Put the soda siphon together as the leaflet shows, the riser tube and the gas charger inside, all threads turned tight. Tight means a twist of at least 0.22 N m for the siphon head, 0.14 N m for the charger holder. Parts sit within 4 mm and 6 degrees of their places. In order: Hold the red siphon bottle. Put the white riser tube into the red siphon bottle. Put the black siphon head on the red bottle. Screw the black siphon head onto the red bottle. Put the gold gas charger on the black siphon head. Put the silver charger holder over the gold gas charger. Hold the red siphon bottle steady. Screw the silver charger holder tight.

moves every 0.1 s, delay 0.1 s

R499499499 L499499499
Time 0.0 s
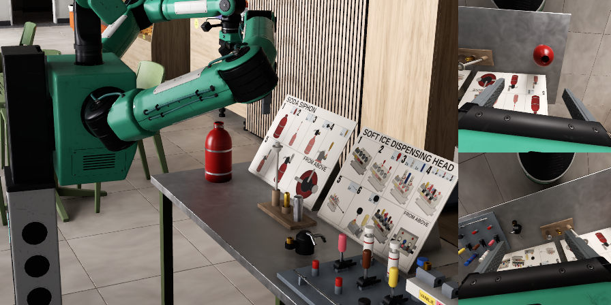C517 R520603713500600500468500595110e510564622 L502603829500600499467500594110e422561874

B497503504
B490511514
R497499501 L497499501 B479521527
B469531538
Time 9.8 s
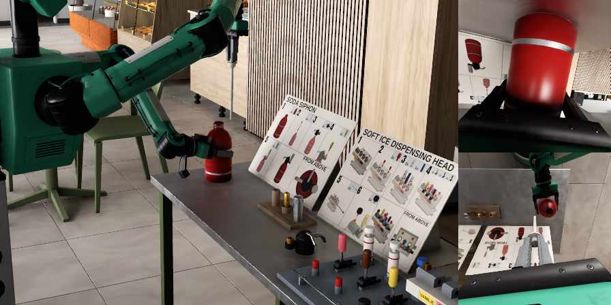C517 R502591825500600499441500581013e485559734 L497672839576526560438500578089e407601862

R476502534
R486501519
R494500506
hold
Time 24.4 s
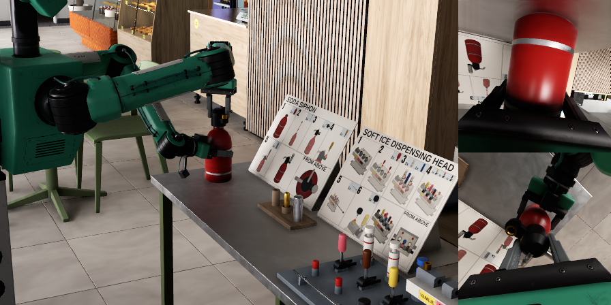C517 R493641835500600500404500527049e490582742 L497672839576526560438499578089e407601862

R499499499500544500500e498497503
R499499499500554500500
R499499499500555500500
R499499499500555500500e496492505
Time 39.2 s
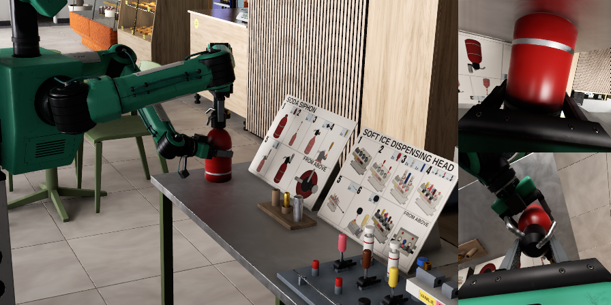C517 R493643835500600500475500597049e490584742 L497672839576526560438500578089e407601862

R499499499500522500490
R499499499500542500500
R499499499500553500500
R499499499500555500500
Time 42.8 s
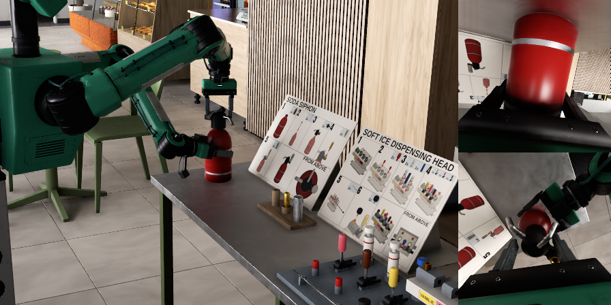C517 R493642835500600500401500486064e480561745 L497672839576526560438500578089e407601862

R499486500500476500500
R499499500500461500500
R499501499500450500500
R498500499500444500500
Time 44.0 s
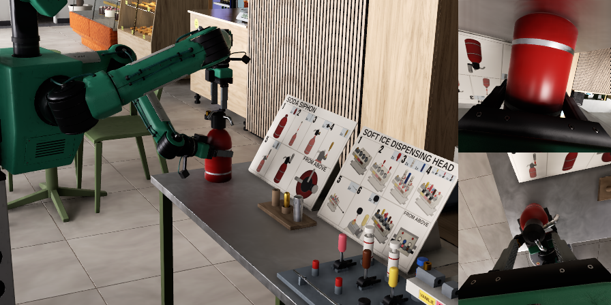C517 R494631835500600500552500415064e486569742 L497672839576526560438500578089e407601862

R499499499500443500500
R498499500500443500500
R499499500500443500500
R499499500500443500500
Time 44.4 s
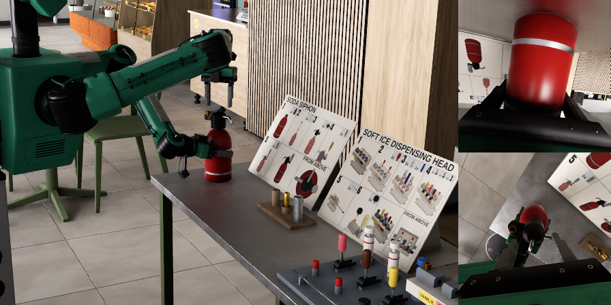C517 R493631835500600500596500471064e487573742 L497672839576526560438500578089e407601862

R499499500500443500500
R498499499500443500500
R498499499500443500500
R498499500500443500500e500506504
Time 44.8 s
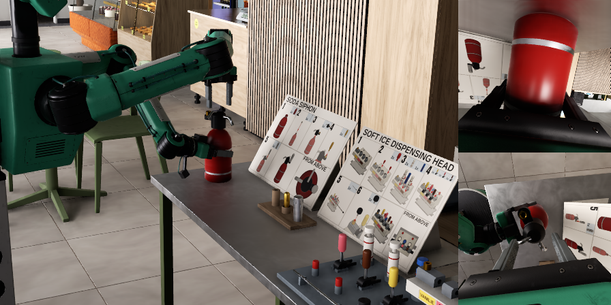C517 R494631835500600500580500560064e488577741 L497672839576526560438500578089e407601862

R499500500500445500500
R499499500500455500500
R499502499500467500500
R499516499500482500500
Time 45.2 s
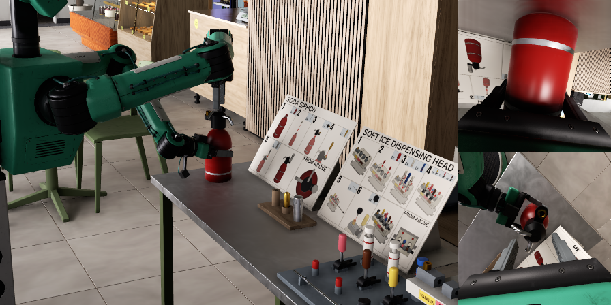C517 R493632835500600500523500597064e489579741 L497672839576526560438500578089e407601862

R498530499
R499529499
R499518500
R498507499
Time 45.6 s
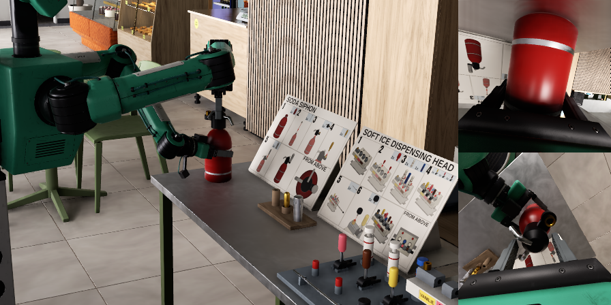C517 R494641835500600500500500600064e490584741 L497672839576526560438500578089e407601862

R498502500
R499499500
R499499500500500500460
R499499499500500500460
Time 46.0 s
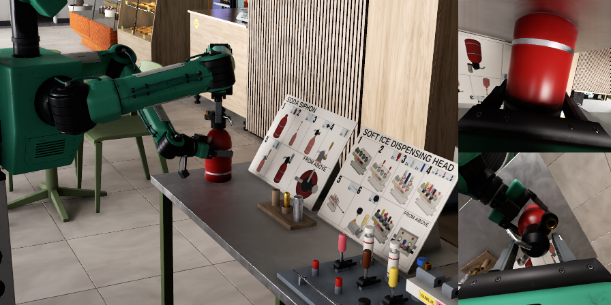C517 R493643835500600500501500600064e490585741 L497672839576526560438500578089e407601862

R499499499500500500460
R499499499500500500490
R499499499500504500490
R499499499500522500490
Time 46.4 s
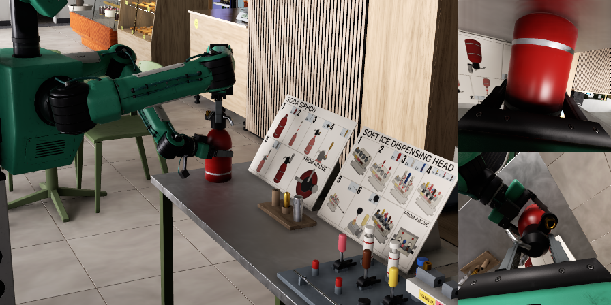C517 R493643835500600500501500600049e490585741 L497672839576526560438500578089e407601862

R499499499500542500500
R499499499499553500500e497495504
R499499499499555500500
R498499499500555500500
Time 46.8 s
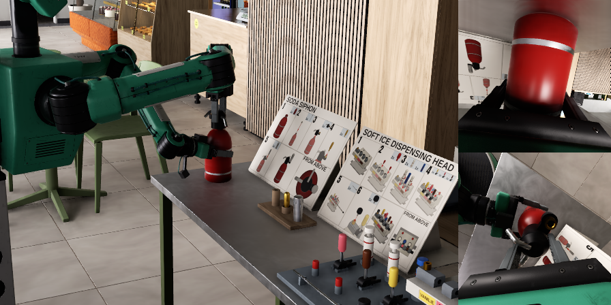C517 R494643835500600500549500587049e490584741 L497672839576526560438500578089e407601862

R499499499500555500500
R499499499499555500500e496494505
R499499499499555500500
R499499499499555500500
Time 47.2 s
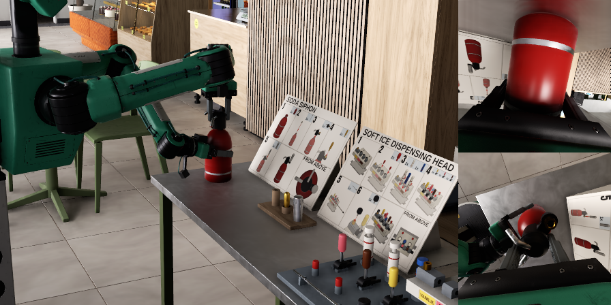C517 R493643835500600500597500525049e489581742 L497672839576526560438500578089e407601862

R499499499500555500500
R499499499500555500500
R499499499500554500500
R499499499500554500500e496492504
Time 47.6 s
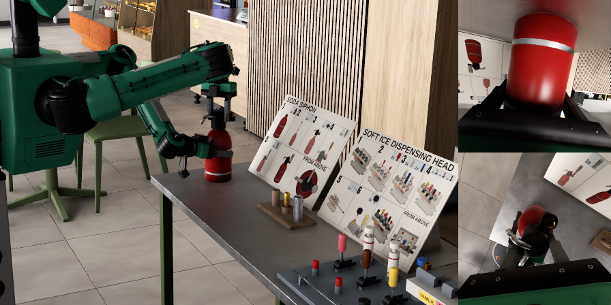C517 R493644835500600500585500448049e489578742 L497672839576526560438499579089e407601862

R499499499499555500500
R499499499499555500500
R500499499499555500500
R500499499500555500500
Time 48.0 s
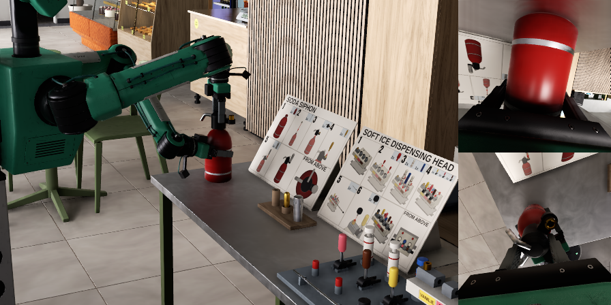C517 R493644835500600500532500405049e487574743 L497672839576526560438499579089e407601861

R500499499500552500500
R499499499499533499500
R499499499499513500500
hold
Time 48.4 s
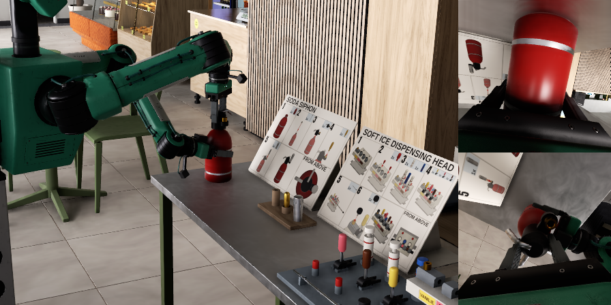C517 R493644835500600500457500410049e486572743 L497672839577526559439500579089e407601862

R499499498500502500500
hold
hold
R499499499499502500518
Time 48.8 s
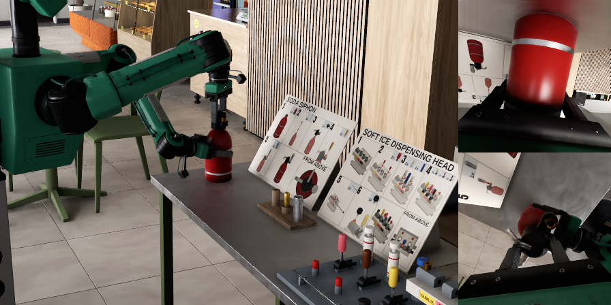C517 R493644835500600501456500410049e486572743 L497672839577525559439500580089e407601862

hold
R499499500500501500500
hold
R499496500
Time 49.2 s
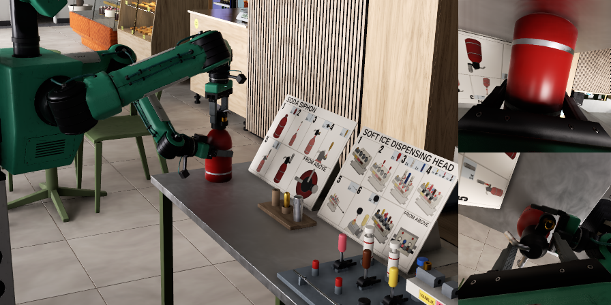C517 R494644835500600500455500411067e486572743 L497672839576526560438500578089e407601862

R498483500
R499467499
R502456495
R506455489e496480492
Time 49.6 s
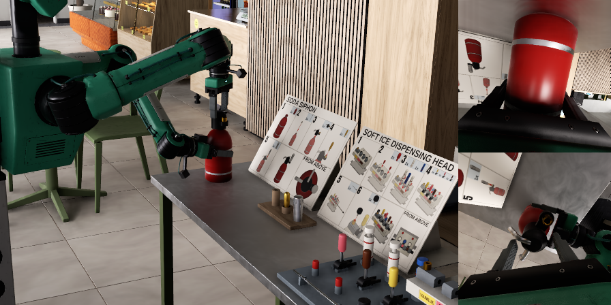C517 R493639835500600500455500411067e485569742 L497672839576526560438500578089e407601862

R515468475500501500500
R524485462500502500496
R529499455500503500500
R529504454500504500500
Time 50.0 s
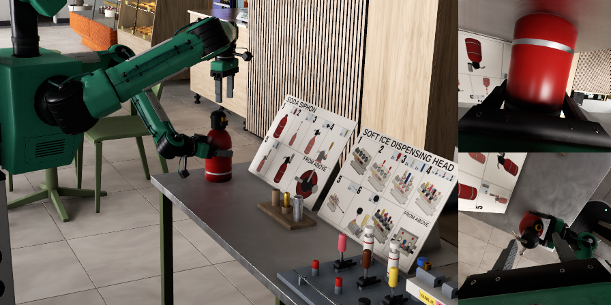C517 R499624825500600500454500411063e487562733 L497672839576525560438501579089e407601862

R528508455499504500497
R527509455499504500495
R527511456499504500500
R527513456500504500497
